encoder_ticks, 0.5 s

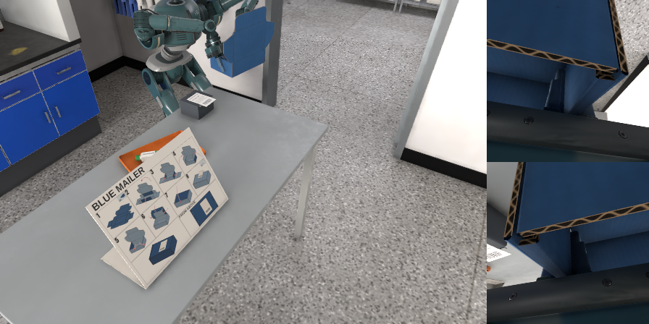R joints 125 31 -115 107 -91 67 -104, 515 -109 138, 48 0 -87, 1 100 0, 9. L joints 125 33 -115 108 -91 68 -107, 513 126 136, 46 0 -89, -1 100 0, 9. Torso joints 253. Base. Camera 1734 -1234 964, -53 54 -66, 72 69 0
3471,2395,734,3265,1008,2813,863,9,3469,2429,735,3272,1018,2823,832,9,253,0,0,2048

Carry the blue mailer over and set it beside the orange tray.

3472,2393,734,3264,1009,2814,865,8,3469,2426,734,3271,1017,2825,836,8,253,-27,-43,2094
